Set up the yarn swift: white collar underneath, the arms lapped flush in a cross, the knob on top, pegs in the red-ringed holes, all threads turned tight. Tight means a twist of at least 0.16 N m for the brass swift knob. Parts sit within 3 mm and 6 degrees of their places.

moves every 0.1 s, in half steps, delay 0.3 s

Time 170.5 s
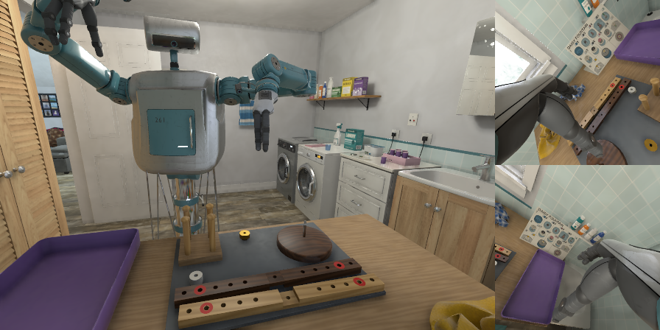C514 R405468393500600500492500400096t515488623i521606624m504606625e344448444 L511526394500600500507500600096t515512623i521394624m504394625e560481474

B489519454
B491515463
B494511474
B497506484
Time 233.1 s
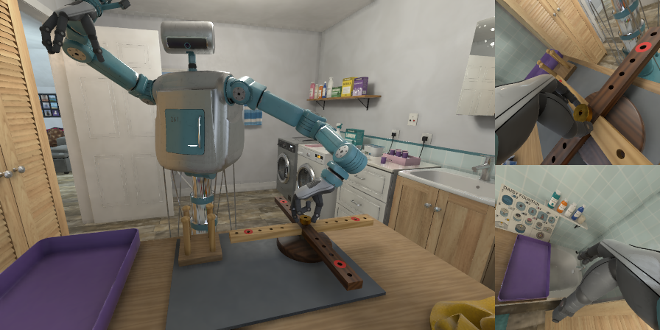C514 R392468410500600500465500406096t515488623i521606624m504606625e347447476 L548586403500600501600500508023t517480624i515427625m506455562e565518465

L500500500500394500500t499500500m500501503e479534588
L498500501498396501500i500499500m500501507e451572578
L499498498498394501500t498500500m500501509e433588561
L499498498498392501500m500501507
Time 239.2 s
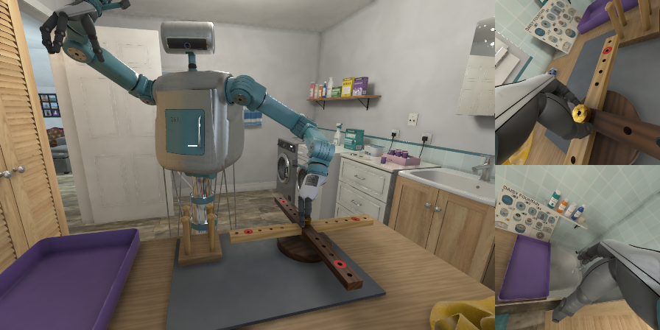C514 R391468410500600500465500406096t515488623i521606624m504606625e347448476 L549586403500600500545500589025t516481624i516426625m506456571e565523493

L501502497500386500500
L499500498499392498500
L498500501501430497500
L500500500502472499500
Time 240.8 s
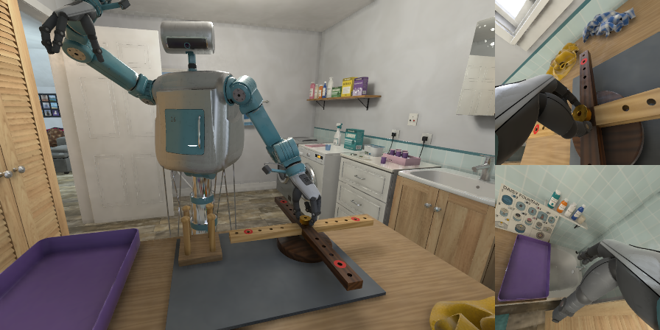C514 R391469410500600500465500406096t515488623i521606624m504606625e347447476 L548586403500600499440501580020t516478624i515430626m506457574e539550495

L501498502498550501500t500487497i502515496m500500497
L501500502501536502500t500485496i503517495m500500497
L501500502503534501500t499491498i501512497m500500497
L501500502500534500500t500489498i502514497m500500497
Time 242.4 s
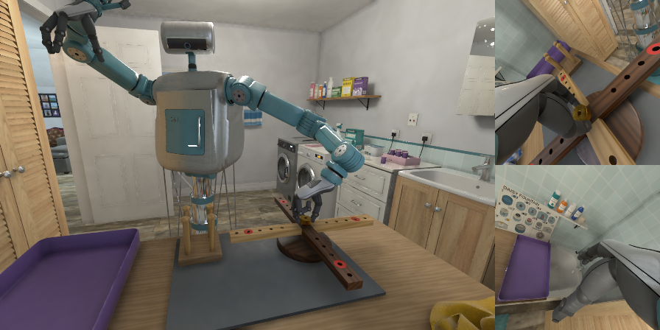C514 R391468410500600500465500406096t515488623i521606624m504606625e347448476 L549586403499600500600501502018t516476624i515432625m507455563e566518470

L500500500500584500500
L499500498500540500500t500487497i503513497
L500500500500512500500t499489498i502511498
Lt499495499i502506499
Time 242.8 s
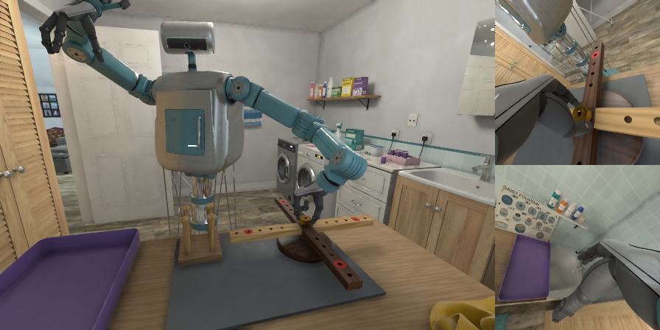C514 R391469410500600500465500406096t515488623i521606624m504606625e347448476 L549586404499600500578501437018t516476624i515432625m507455563e558519451

hold
L500500500500498500500t500496499i501504499
L500500500500494500500t500498500i500502500
L500500500500488500500t501500500i499500500
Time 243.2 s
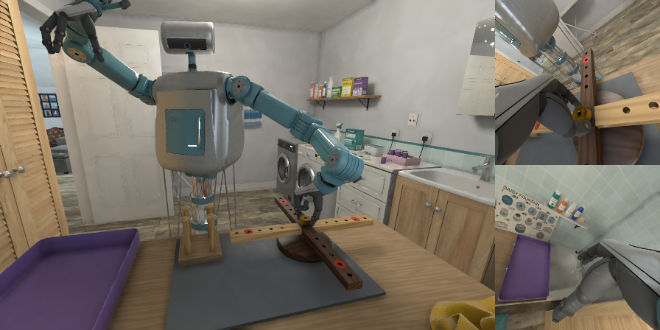C514 R391468410500600500465500406096t515488623i521606624m504606625e347448476 L549586403499600501565501424019t515477624i516431625m507455563e556519448

L500500500500470500500t500501500i499499500
L500500500500448500500t500502500i500498500
L500502500500422500500t500502500i500497500
L500500500500406500500t500503500i500497500
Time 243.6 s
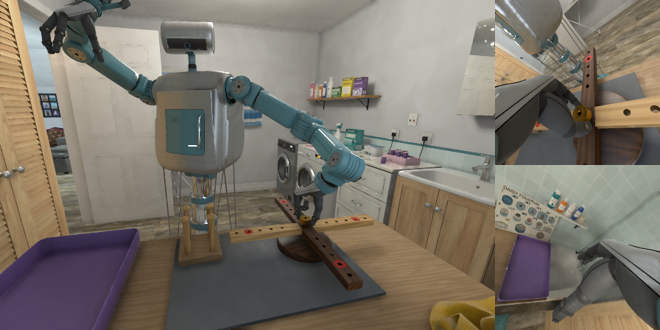C514 R391468410500600500465500406096t515488623i521606624m504606625e347448476 L549586403499600501570501429020t515478624i515430625m507455563e556519448

L500500500500400500500t500502500i500497500m500500501
L499500498500398500500m500501505
L497500499500396500500m500502507
L500498500498394501500m500502508
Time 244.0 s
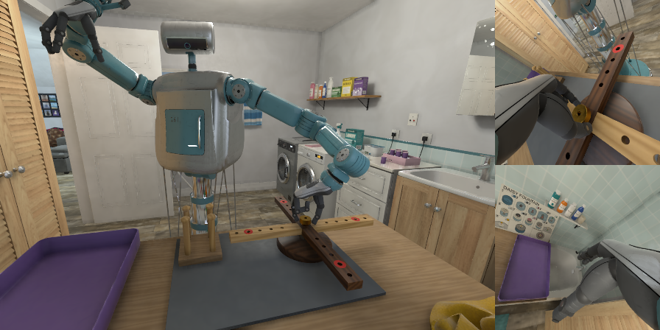C514 R391468410500600500465500406096t515488623i521606624m504606625e347448476 L549586403499600501598501479024t515480624i515427625m507455563e562518458

L503498501498394501500m500500506
L503500503500396500500m500499504
L501500502500400500500m500499503e481530581
L498500501498404501500e459562571
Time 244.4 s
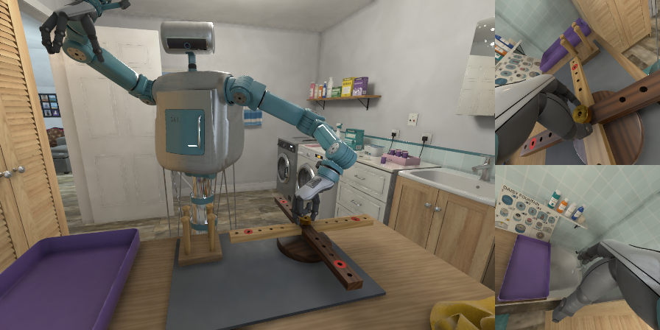C514 R391468410500600500465500406096t515488623i521606624m504606625e347448476 L548586403499600500586501551025t515481624i515426626m507457570e568517478

L497500499498402501500e445580557
L499500498500396500500
L501500497500390500500
L503500497497388499500
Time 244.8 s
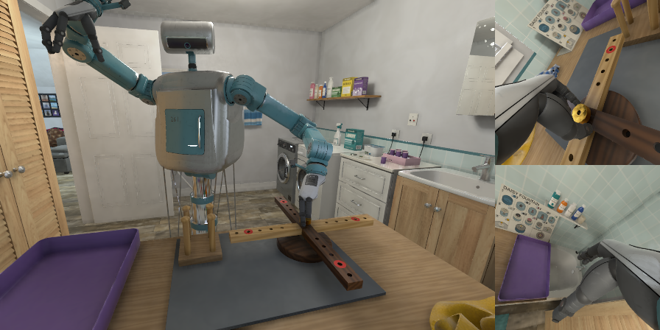C514 R392468410500600500465500406096t515488623i521606624m504606625e347447476 L549586404500600500539500592025t515481624i515426626m507456574e564524495

L502500499499404498500
L500500500500446500500
L500500500
L503502501502498499500
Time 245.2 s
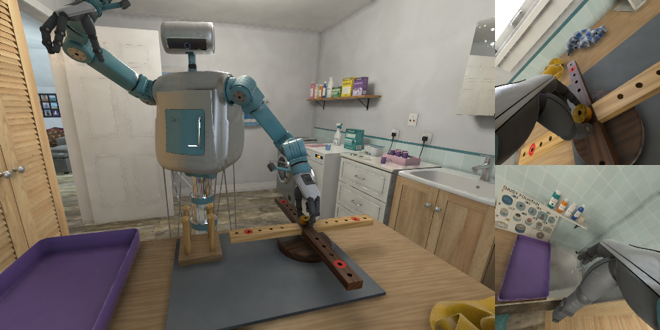C514 R391468410500600500465500406096t515488623i521606624m504606625e347448476 L549586403500600498456501590025t515481624i515426626m507456574e548543499

hold
Lt501499500i500502500
L499500498500504500500t501495500i500505500
L500500500500508500500i500505500
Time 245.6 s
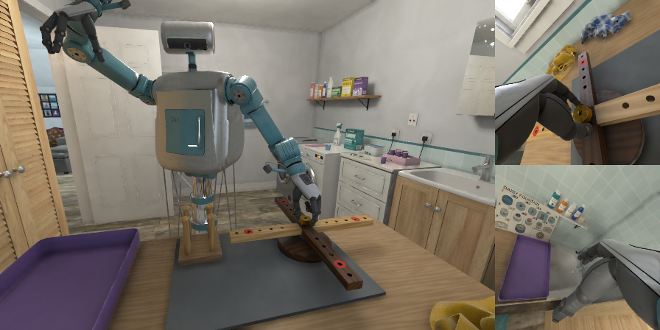C514 R392468410500600500465500406096t515488623i521606624m504606625e347448476 L549585403500600499443501582025t515481624i515426626m507456574e541549496

L501500502500512500500t500496500i500506500
L500500500500514500500t500497500i500501500
L500500500500534500500t500499500i500504499
L500502500500560500500t500492499i501510498m500500498
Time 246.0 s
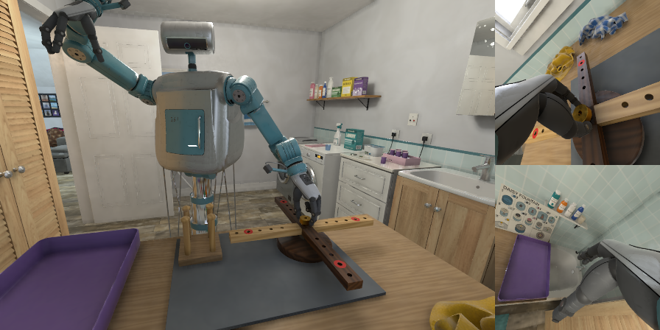C514 R391468410500600500465500406096t515488623i521606624m504606625e347448476 L549586403500600499445501584021t515478624i515429626m507456574e542548497

L501502502500582500500t500486497i502517496m500500497
L501500502500596500500t501483496i503519495
L501500502500600500500t500482495i503520494m500500497e583398476
L501502502500596500500m500500497e560418458
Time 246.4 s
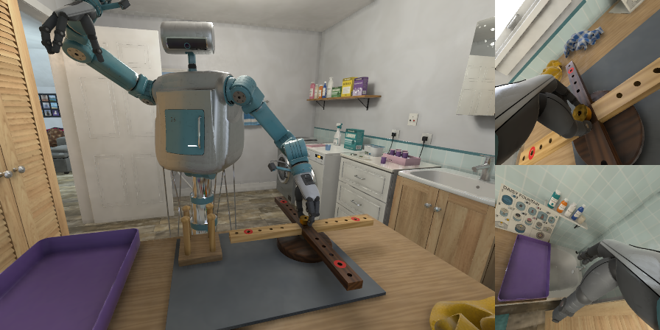C514 R391469410500600500465500406096t515488623i521606624m504606625e347448476 L549586403500600499468501595019t516477624i515430625m507456574e549542499

L501502502501592502500m500500497
L500500500501594502500m500500497
L500500500500598500500
L500500500500602500500m500500497
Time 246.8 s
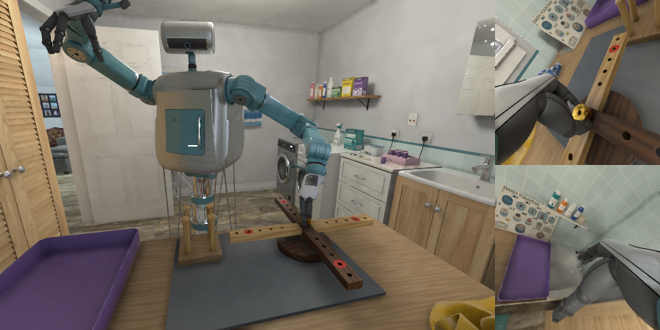C514 R391468410500600500465500406096t515488623i521606624m504606625e347448476 L549586403500600499543501590016t516475624i515431625m507456569e565523495

L498500501500604500500
L498502501500606500500m500500497
L500500500500606500500
L500500500500606500500
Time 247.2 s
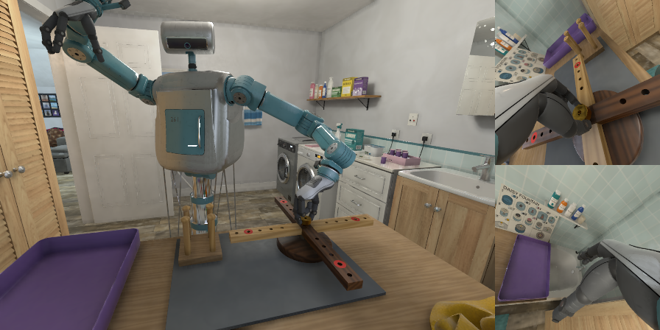C514 R391468410500600500465500406096t515488623i521606624m504606625e347448476 L549586403499600500587501549017t516475624i515431625m507456567e567519480

L500500500500606500500m500499498
L500500500499606498500
L500500500499590498500
L500500500502550499500
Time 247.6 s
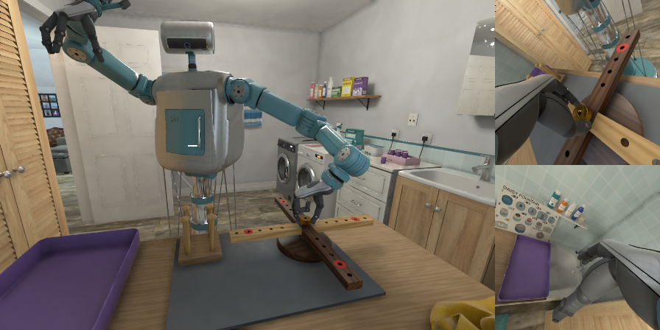C514 R391468410500600500465500406096t515488623i521606624m504606625e347447476 L549586403499600500597501475017t516476624i515432625m507456564e563517459

L500500500502516499500
L500500500500502500500
hold
Lt500485496i502516496
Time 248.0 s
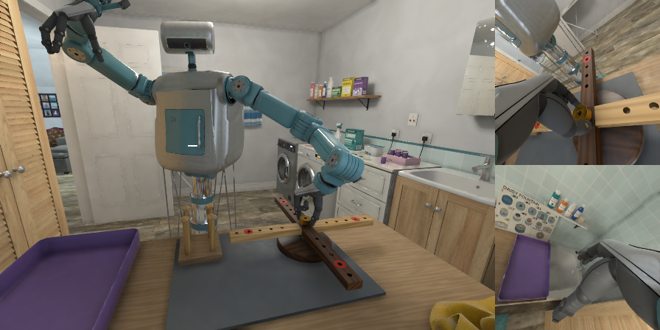C514 R391469410500600500465500406096t515488623i521606624m504606625e347447476 L549586403499600501565501424017t516476624i515432625m507455562e556519448

L500500500500496500500t500494499i501507499
L500500500500492500500t500501500i500499500
L500500500500476500500t500501500
L500500500500454500500t500502500i500499500
L500500500500430500500t500502500i500498500
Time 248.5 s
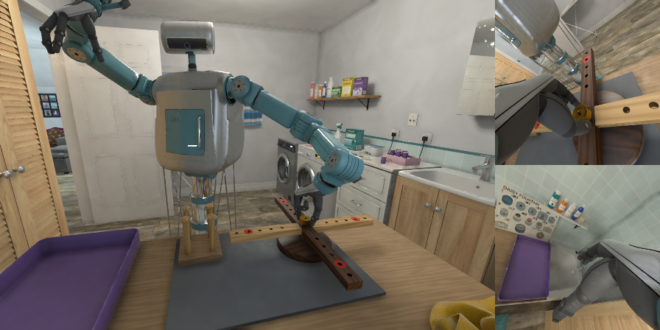C514 R391468410500600500465500406096t515488623i521606624m504606625e347447476 L549586403499600501565501424018t515476624i515431625m507455562e556519448

L500500500500410500500t501503500i500497500
L500500500498400501500
L500500500498398501500i500498500m500501503
L498500501500398500500t500501500m500501506
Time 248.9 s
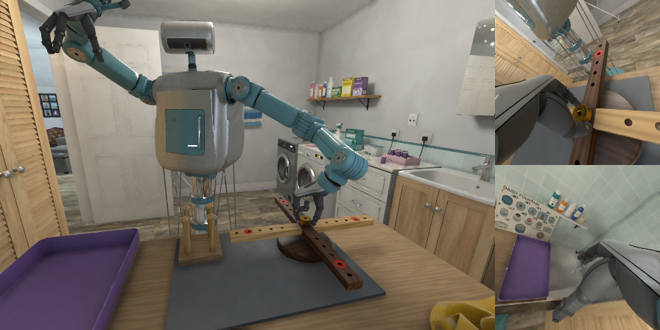C514 R391469410500600500465500406096t515488623i521606624m504606625e347448476 L549586403499600501586501449022t515479624i515429625m507455562e559519453

L500500500500394500500i500499500m500500507
L503498501498392501500m500500506
L503498503498396501500m499500506
L501500502500400500500e492516580
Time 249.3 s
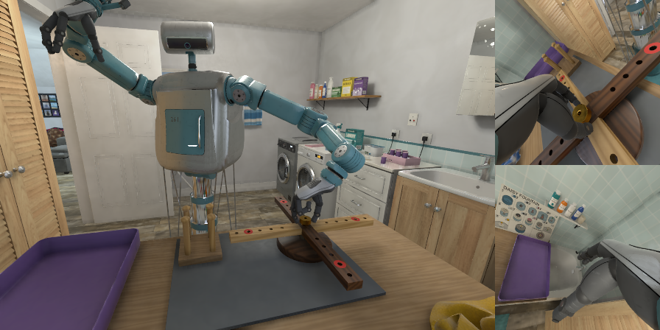C514 R391468410500600500465500406096t515488623i521606624m504606625e347448476 L549586403500600500600500510025t516481624i515426625m507456564e567516470

L498500501501402502500e464558574
L497500499499402503500m500500502e437596566
L499500498498398501500e419606548
L501498497499392498500
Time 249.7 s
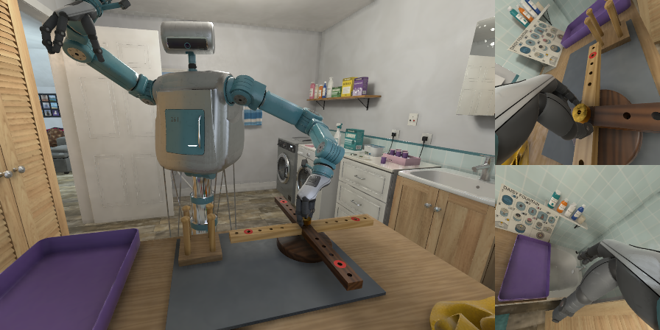C514 R391468410500600500465500406096t515488623i521606624m504606625e347447476 L549586404500600500559500581025t516481624i515425625m506456573e568518490

L501498497499390498500
L502500499499396498500
L502500499500432500500
hold
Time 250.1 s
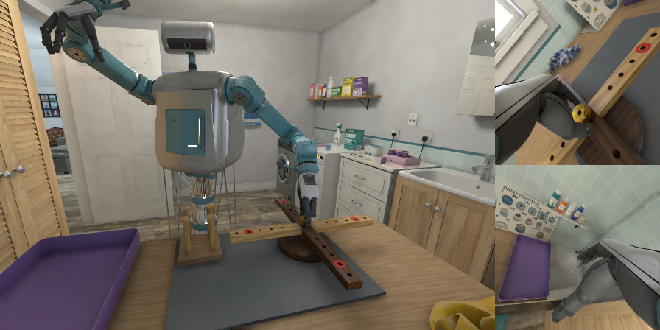C514 R391468410500600500465500406096t515488623i521606624m504606625e347447476 L548586404499600499500501600025t516481624i515425625m506457574e553538500

L500502500502496499500
hold
L500502500
hold
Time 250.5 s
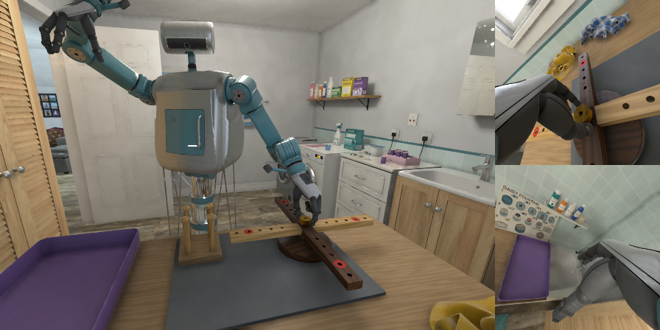C514 R391469410500600500465500406096t515488623i521606624m504606625e347448476 L549585403500600498443501582025t516481624i515425625m506456574e539550496

Lt499498500i500503500
L500500500500504500500t499495500i500505500
L500500500500508500500i500505500
L500500500500512500500t500496500i500505500
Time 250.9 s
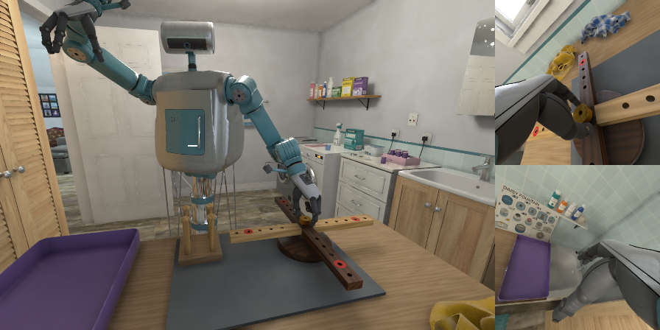C514 R391468410500600500465500406096t515488623i521606624m504606625e347448476 L549586403500600499443501582025t516481624i515425625m506456574e539550496

L500500500500518500500t500496500i500505500
L500500500500540500500i500505499
L501502502500564500500t501490498i502511497m500500497
L501502502500584500500t501484496i503518495
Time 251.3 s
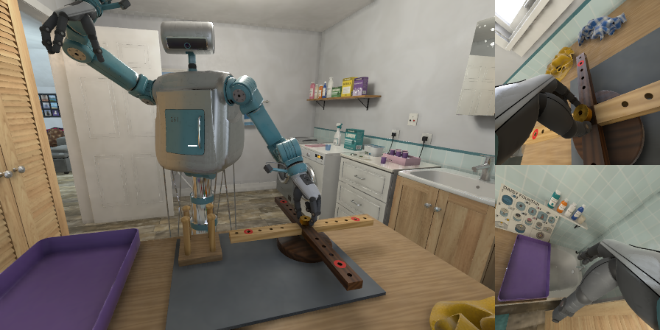C514 R391468410500600500465500406096t515488623i521606624m504606625e347448476 L549586403500600499446501584020t515477624i515429626m506456574e541549497

L501502502500594500500t501483495i503518495m500500497
L500502500500598500500t501483496i502519495m500500497e580406475
L500502500500598500500i502520495m500500497
L500502500500598500500m500500497e536452442
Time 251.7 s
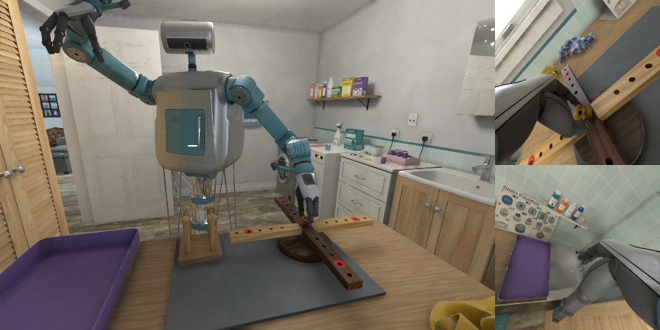C514 R391468410500600500465500406096t515488623i521606624m504606625e347448476 L549586403500600499486501599017t515475624i515430625m506456572e552539500

L500502500501600502500m500500497
L500502500501602502500
L499502503500602500500t500483495m500500497
L499502503500602500500
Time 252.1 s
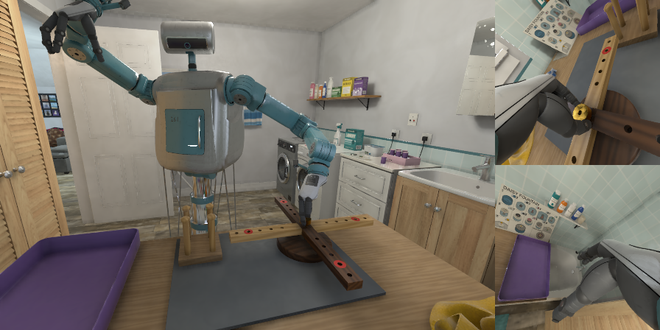C514 R391468410500600500465500406096t515488623i521606624m504606625e347447476 L549586403500600499554501584016t516475624i515431625m506456569e565523492

L498502501502602499500m500500497
L500502500502602499500
L501502502500602500500
L501502502500602500500i503518495m500499499
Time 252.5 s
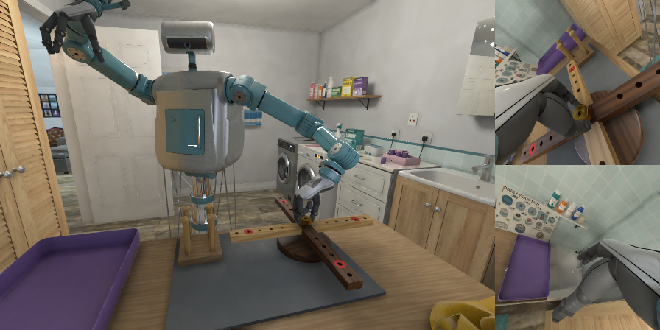C514 R391468410500600500465500406096t515488623i521606624m504606625e347447476 L549586403499600499596501527017t515475624i515431625m506456566e566520474

L500502500500598500500
L500502500501564497500
L500502500501526497500
hold
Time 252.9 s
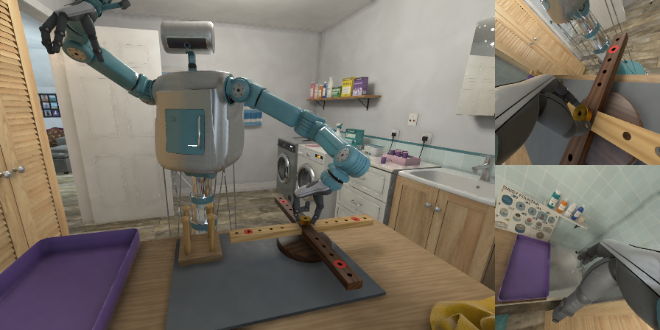C514 R391469410500600500465500406096t515488623i521606624m504606625e347447476 L549586403499600500589501455017t514476624i515432625m506456564e560519455

hold
hold
L500502500500496500500t501490498i501510498
L500502500500490500500t500499500i500501500
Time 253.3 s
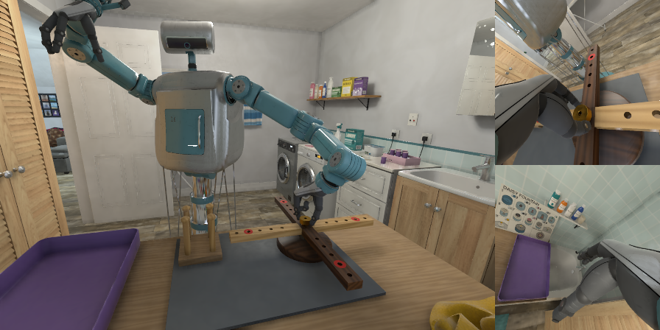C514 R391468410500600500465500406096t515488623i521606624m504606625e347447476 L549586403499600501573501431017t514476624i515432626m506455563e556520449

L500502500498472501500t500501500i500499500
L500502500498450501500t500501500i500498500
L500502500500424500500t501502500i500498500
L500500500500406500500t501502500i500497500
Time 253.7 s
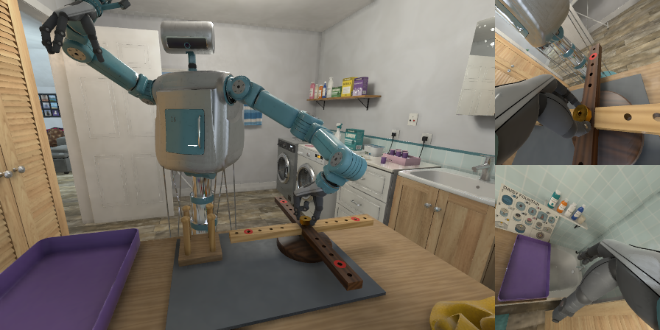C514 R391468410500600500465500406096t515488623i521606624m504606625e347447476 L549586403500600501575501434018t514476624i515431626m506455563e557520450

L498500501500396500500t501504500i500495500m500501504
L498500501498392501500t501503500i500496500m500501507
L500498500498390501500t501502500i500498500m500502507
L502498499498388501500m500500506
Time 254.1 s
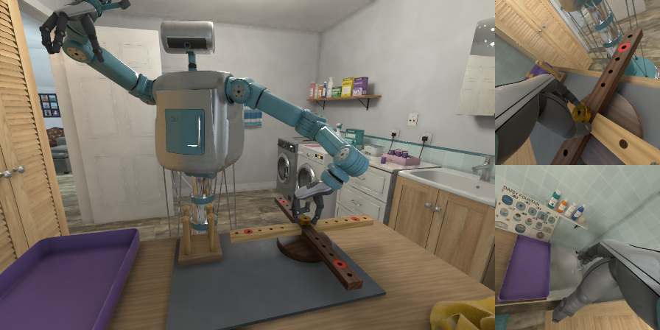C514 R391468410500600500465500406096t515488623i521606624m504606625e347447476 L549586403500600501599500487023t514479624i515428626m506455563e563518460

L502500499500390500500m500500505
L501500502500396500500e491518585
L498498501499400503500e465556576
L497500499499400503500e444580563
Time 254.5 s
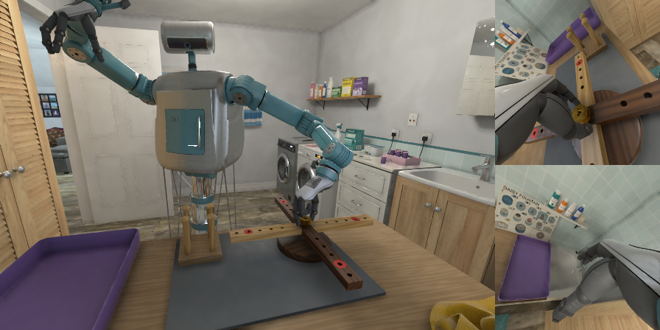C514 R391468410500600500465500406096t515488623i521606624m504606625e347447476 L549586403500600500578500562026t515481624i515425626m506457571e567519481

L499500498498398501500
L501500497499394498500e412596521
L501500497499388498500
L501500497500384500500
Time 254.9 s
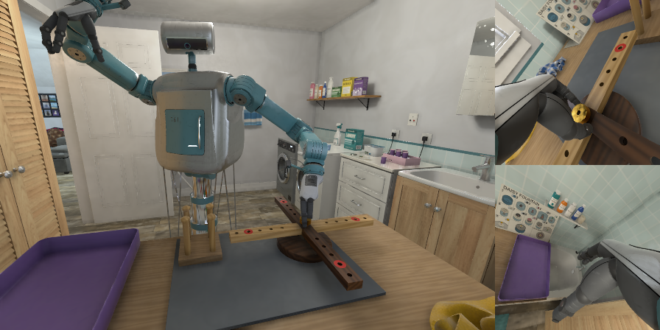C514 R391468410500600500465500406096t515488623i521606624m504606625e347448476 L548586404499600500517500599026t515481624i515425626m506457574e561528497

L500500500500394500500
L500500500501436497500
L500502500501476497500
hold
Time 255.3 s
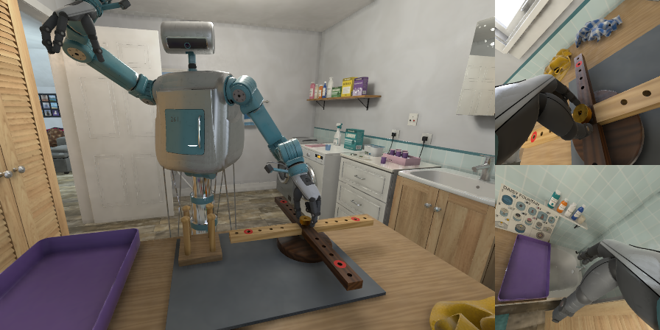C514 R391468410500600500465500406096t515488623i521606624m504606625e347447476 L549586403500600499450501586026t515481624i515425626m506457574e541548497

hold
hold
hold
L500500500500504500500t500497500i500505499
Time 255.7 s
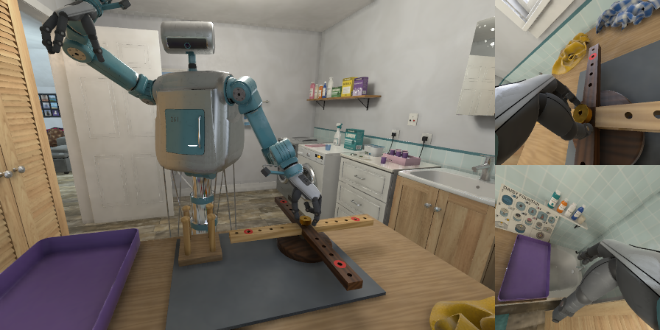C514 R392468410500600500465500406096t515488623i521606624m504606625e347447476 L549586403501600499427501568026t515481624i515425626m506457574e533554493

L500500500500508500500t500495500i500507499
L500500500500512500500i500506500
L500500500500518500500t500496500i500504500
L500500500500540500500t500500501i500499500
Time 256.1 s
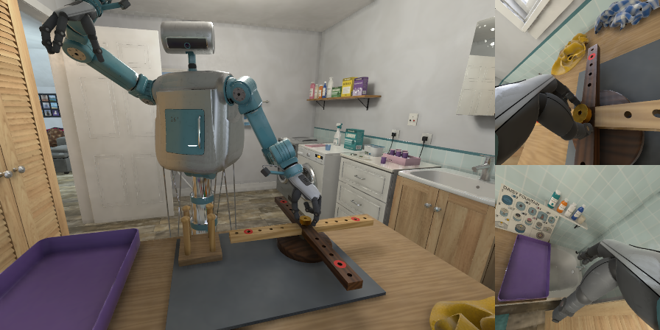C514 R391468410500600500465500406096t515488623i521606624m504606625e347447476 L549586403501600499428501570024t515480624i515427625m506457574e534553493

L500500500500566500500t500495499i501506499m500500499
L501502502502590499500t501488497i502513497m500500497
L501502502500604500500t501482495i502519495
L500500500501606502500m500500497
